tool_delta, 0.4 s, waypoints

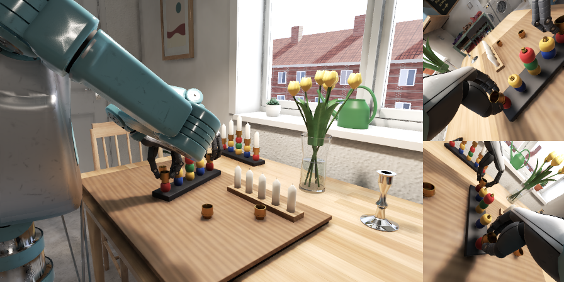R -138 276 768, 0 100 1, 94 0 35, 24, tips 18 26 124, 24 65 126, 7 66 125. L -7 276 959, 0 100 -1, -71 1 70, 24, tips 13 -27 124, 24 -66 125, 6 -66 125. Base. Camera 374, 0 23 97, 100 0 0

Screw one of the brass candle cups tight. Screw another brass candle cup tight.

R498501501501499447510t499495500i500506500m500506500 L499500500499499447509t501505500i500496500m500494500 B500500500
